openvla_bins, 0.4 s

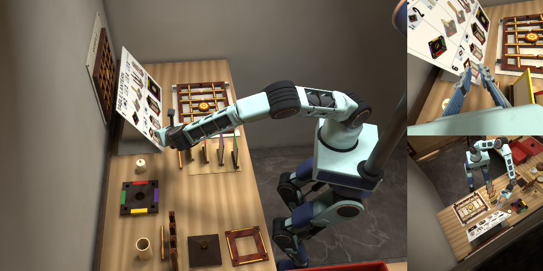R -169 -16 1418, -34 -9 93, 89 -34 30, 23. Base. Camera 1173, 0 -67 -74

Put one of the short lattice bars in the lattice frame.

166 180 112 132 165 170 43 128 128 128
